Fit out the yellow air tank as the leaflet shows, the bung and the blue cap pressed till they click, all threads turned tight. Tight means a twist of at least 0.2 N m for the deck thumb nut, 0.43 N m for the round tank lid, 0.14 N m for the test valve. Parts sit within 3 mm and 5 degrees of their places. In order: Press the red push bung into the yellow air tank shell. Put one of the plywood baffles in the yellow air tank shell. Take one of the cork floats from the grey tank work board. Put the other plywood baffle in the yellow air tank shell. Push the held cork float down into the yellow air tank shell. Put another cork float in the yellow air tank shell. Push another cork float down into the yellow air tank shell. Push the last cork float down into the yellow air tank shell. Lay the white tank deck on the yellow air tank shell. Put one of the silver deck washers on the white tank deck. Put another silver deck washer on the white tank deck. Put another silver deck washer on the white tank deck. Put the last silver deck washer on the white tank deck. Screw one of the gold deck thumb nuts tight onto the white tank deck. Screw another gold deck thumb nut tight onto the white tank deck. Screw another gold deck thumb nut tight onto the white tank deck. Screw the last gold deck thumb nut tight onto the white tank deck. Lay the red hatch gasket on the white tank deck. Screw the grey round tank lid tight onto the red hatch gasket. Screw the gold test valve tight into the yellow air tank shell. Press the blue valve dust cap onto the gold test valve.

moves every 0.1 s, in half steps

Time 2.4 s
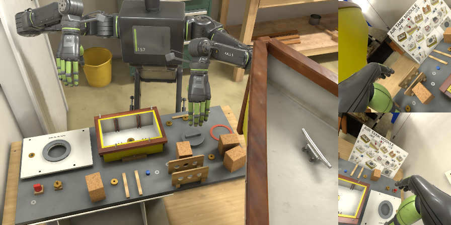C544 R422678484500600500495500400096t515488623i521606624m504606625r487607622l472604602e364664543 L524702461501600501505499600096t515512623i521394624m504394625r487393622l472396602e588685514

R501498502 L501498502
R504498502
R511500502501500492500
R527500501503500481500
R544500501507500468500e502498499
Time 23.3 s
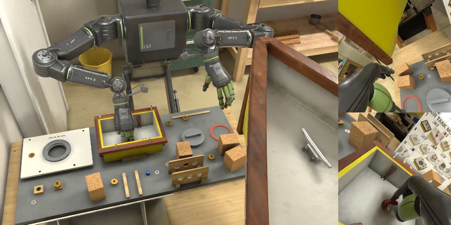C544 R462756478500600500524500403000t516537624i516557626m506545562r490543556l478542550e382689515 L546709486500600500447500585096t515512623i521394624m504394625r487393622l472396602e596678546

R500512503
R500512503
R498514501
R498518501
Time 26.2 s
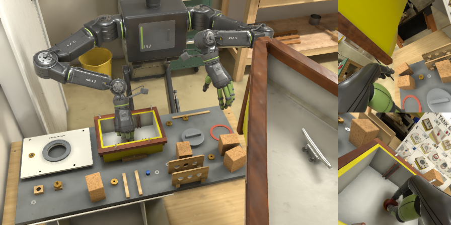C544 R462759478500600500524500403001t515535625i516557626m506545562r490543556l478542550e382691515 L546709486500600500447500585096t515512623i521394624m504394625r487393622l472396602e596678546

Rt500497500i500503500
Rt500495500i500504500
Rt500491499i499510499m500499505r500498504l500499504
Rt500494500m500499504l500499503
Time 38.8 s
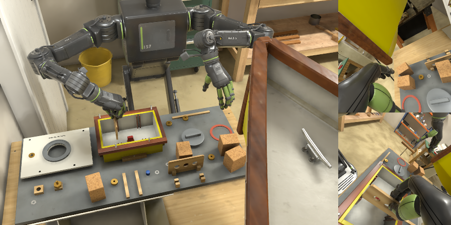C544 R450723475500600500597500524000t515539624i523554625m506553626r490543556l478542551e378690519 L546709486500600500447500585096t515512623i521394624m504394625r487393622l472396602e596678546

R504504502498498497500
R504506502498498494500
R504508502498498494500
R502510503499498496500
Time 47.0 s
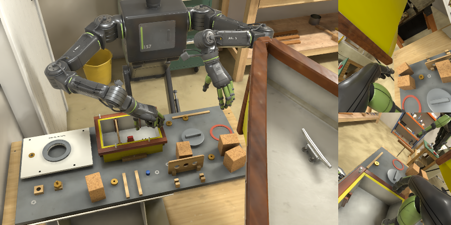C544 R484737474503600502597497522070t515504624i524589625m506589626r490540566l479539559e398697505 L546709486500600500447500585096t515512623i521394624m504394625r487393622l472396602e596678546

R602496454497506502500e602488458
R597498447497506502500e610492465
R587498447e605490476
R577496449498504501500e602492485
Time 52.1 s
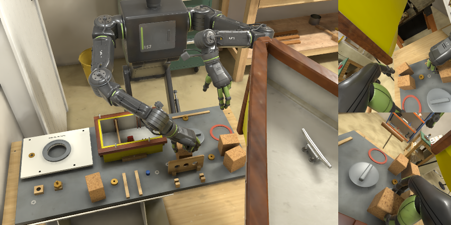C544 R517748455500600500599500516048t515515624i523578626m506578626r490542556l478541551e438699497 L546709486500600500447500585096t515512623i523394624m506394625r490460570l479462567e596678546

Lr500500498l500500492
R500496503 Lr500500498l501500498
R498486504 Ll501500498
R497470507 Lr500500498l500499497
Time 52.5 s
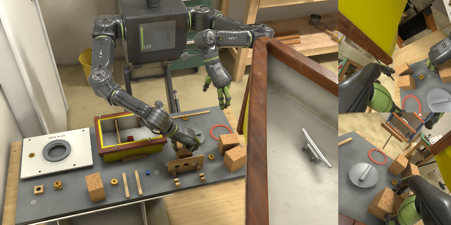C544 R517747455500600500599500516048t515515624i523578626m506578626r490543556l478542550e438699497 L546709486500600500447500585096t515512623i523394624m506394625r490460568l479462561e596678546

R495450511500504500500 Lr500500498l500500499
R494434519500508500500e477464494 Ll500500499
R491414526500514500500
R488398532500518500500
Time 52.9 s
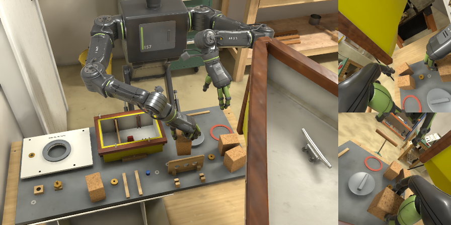C544 R516731459500600500600500508048t515515624i523578626m506578626r490543556l478542550e432692496 L546709486500600500447500585096t515512623i523394624m506394625r490460566l479461559e596678546

R482392534500520500500
R470396531500522500500e456442504
R442416521500522500500
R412442510500522500500 L496500498t500495501i500507501m500506500
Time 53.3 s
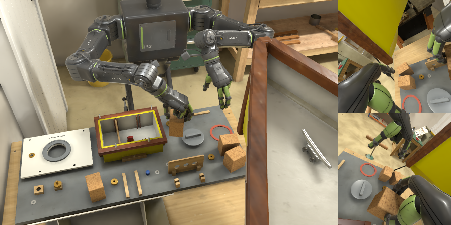C544 R507711464500600499600500492048t515515624i523578626m506578626r490543556l478542550e421680497 L546709486500600500447500585096t515512623i523395624m506394625r490460566l479461559e596678546

R391470498502522499500 L485514481500504500500t500488501i500515501m500512500
R386486490502520499500e410496528 L473530461500508500500t500487501i501514501m500512500
R384498488501520502500 L461546437500514500500t500487500i501511500m500512500
R384498488501520502500 L452558421499520498500t500488500i500511500m500512500
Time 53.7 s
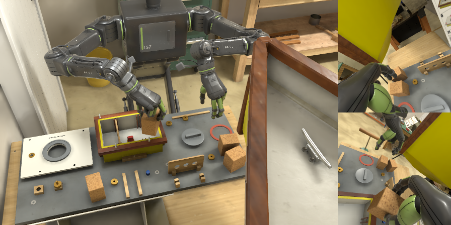C544 R482709462500600499597500476048t515515624i523578626m506578626r490543556l478542550e400679504 L540717476500600501454499589069t515496624i524413626m506410625r490460566l479461559e592682541

R386496484501522502500 L451564415499522498500t500487500i500510500m500512500
R389498477500522500500 L451564415498522501500t500488500i500511500m500512500e447528459
R394498467500520500500 L450562418498522501500t500489500i500512500m500512500e442524462
R398496459500520500500 L454558423497520500500t500490500i500506500m500512500
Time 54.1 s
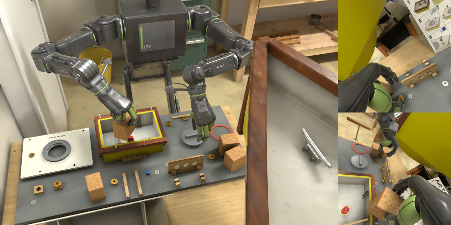C544 R458709455500600500592500461048t515515624i523578626m506578626r490543556l478542550e385681512 L529731457500600501469499595039t515481624i524428626m506426625r490460566l479461559e580687533

R409498456501520502500 L464548437497516500500t500492500i500506500m500505500
R424496460501516502500 L475532454497512502500t500497500m500504500
R442496470500510500500 L484522470t500501500i500502500
R461496479 L489514481t500494499i499505499m500505499r500499499
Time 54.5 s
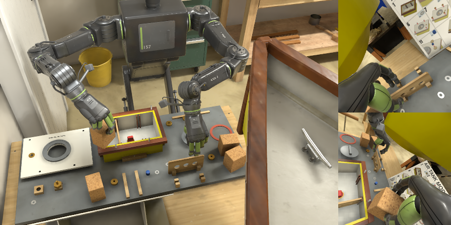C544 R442709447501600500588500452048t515515624i523578626m506578626r490543556l478542550e381682516 L523739447500600501476499597030t515477624i524431626m506432625r490460566l479461559e571692528

R480496489498502501500 L496506491497500500500t500498500i500501500m500501500r500499500
Lm500499500
L502498503i500498500
Lt500501500i500499500
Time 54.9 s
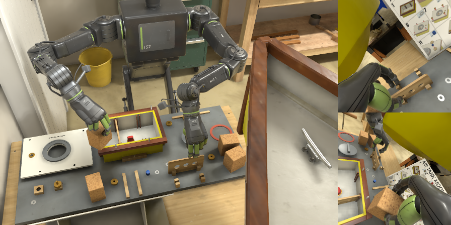C544 R440709446500600500587500451048t515515624i523578626m506578626r490543556l478542550e381682516 L523739446500600500476500597027t515474624i524432626m506432625r490459566l479461559e569693527

hold
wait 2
R505496504
hold
R504496502
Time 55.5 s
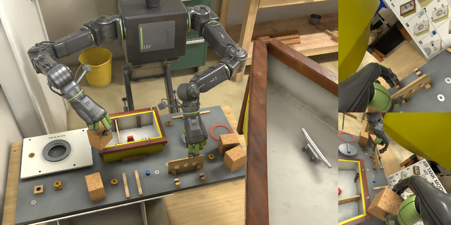C544 R441709446500600500587500451048t515515624i523578626m506578626r490543556l478542550e381682516 L523739446500600500476500597028t515475624i524432626m506432625r490459566l479461559e569693527

hold
hold
L492512496
Rt500520497i500491499m500490498r500501500 L485528489500502500500
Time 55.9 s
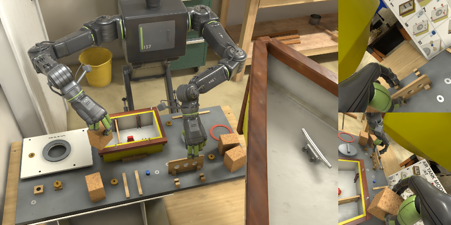C544 R441709446500600500587500451048t515515624i523578626m506578626r490543556l478542550e381682516 L522741445500600500476500597028t515475624i524432626m506432625r490459566l479461559e568693527

L485538489
L491536494
L497528500
L500520503
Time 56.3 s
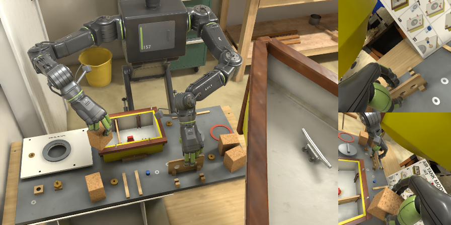C544 R441709445500600500587500451048t514515624i524578626m506578626r490543556l478542550e381682516 L520749444500600500477500597028t515475624i524432626m506432625r490459566l479461559e565697526

L501508502
hold
hold
L502498503t500495500i500506500m500505500
hold
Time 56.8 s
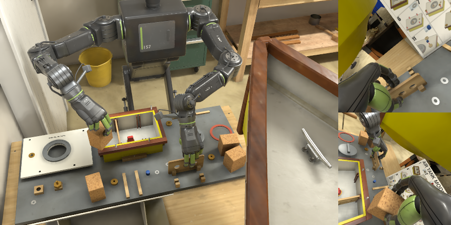C544 R441709446500600500587500451048t514515624i524578626m506578626r490543556l478542550e381682516 L520750444500600500477500597028t515475624i524432626m506432625r490459566l479461559e564698526

Lt500495500i500506500m500505500
Rt502520496 Lt500496500i500506500m500505500
Lt500496500i500506500m500505500
Lt500496500i500506500m500505500
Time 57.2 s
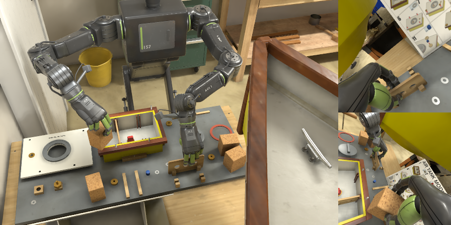C544 R441709446500600500587500451048t515515624i524578626m506578626r490543556l478542550e381682516 L520750444500600500477500597012t515468624i524441626m506440625r490459566l479461559e564698526

Lt500496500i500506500m500505500
Lt500496500i500506500m500505500
Lt500496500i500505499m500505500
Lt499500500i500502499m500505500
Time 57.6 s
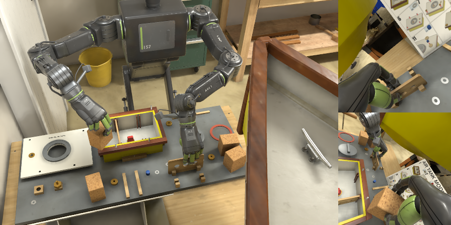C544 R441709446500600500587500451048t515515624i524578626m506578626r490543556l478542550e381682516 L520750444500600500477500597004t515465625i524447626m506446626r490459566l479461559e564698526

Lt502481493i497511496m500507496r500500499l500499499
Lt505464481i494520491m499515490r500500497l500500498
Lt507453469i492526486m498521485l501500497
Rt503519497i499490498m499490497 Lr500500497l501499497
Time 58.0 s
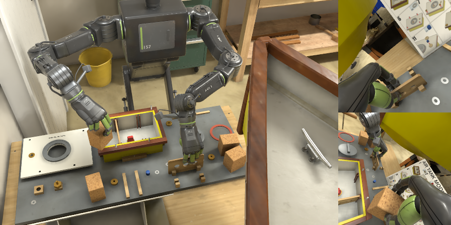C544 R441709446500600500587500451048t515515624i524578626m506578626r490543556l478542550e381682516 L520750444500600500477500597000t515462624i525448626m505448625r490460564l479461557e564698526

Li491527486r500500497
Lt507455471i491527485r500500497l500500498
Lr500500497l500500498
L501496504
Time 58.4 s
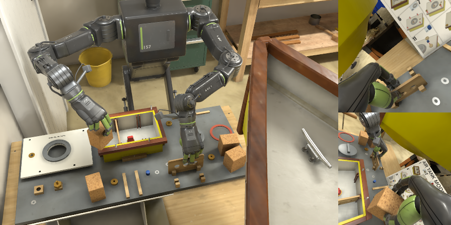C544 R441709446500600500587500451048t516515624i524578625m505577625r490543556l478542550e381682516 L520750443500600500477500597000t515462624i525448626m506447625r490460561l479460555e565698526

L501486504r500499497l500499498
Rt500520497m500491498 L499470506
L496452515e503474498
L491438526r500499498l500499499e510464500
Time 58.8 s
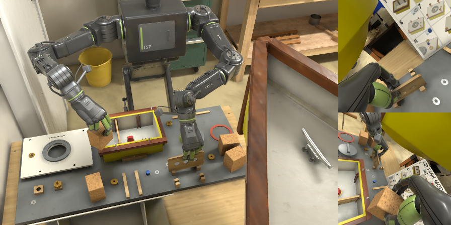C544 R441709445500600500587500451048t516515624i524577625m506577625r490543556l478542550e381682516 L519744444500600499477501597000t515462624i525448626m506448624r490459558l478459552e565695526

Re502492499 L483422541
L478412549501504502500
L476426546501516502500
L479448539502532499500
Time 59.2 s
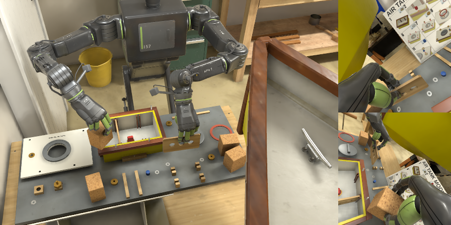C544 R441709446500600500587500451048t516515624i524577625m506577625r490543556l478542550e381681516 L514728453499600499482500598000t515462624i525448626m506447625r490458556l478458551e569687527

L474456543502546499500
L464458550500558500500
L456466555500562500500
L451476556502562499500
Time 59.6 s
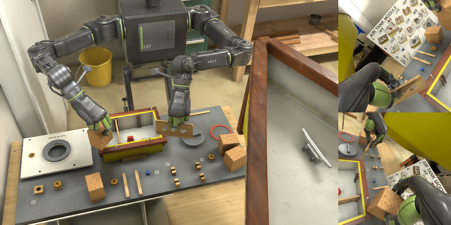C544 R441709446500600500587500451048t516515624i524577625m506577625r490543556l478542550e381681516 L507720463500600499522501598000t515462624i525448626m506447625r490458556l478458551e575685530

Re503500498 L446486555503564500500e503502500
L443494554501564502500e496506498
L443498554500562500500
L443498554500562500500
